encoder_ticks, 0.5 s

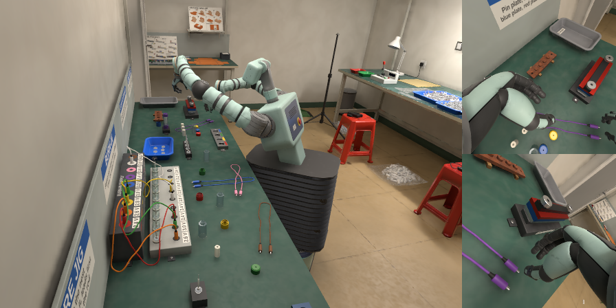R joints 106 69 -71 112 97 -112 126, 617 -200 74, -1 -2 -100, 92 -39 0, 21, tips 13 22 105, 20 56 105, 6 56 105. L joints 135 39 -86 51 141 -87 97, 695 -14 244, -26 -60 -76, -88 -18 44, 30, tips 13 -18 105, 20 -61 106, 5 -60 105. Torso joints 71. Base. Camera -287 1552 747, 34 -82 -45, -91 -41 5
3252,2829,1242,3322,3155,776,3482,21,13,22,105,20,56,105,6,56,105,3583,2495,1071,2633,3651,1055,3150,30,13,-18,105,20,-61,106,5,-60,105,71,0,0,2048

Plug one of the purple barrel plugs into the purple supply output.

3174,2801,1228,3324,3041,840,3491,22,13,22,105,20,57,105,6,56,105,3584,2496,1071,2637,3650,1056,3151,30,13,-18,105,20,-61,105,5,-61,105,71,0,0,2048
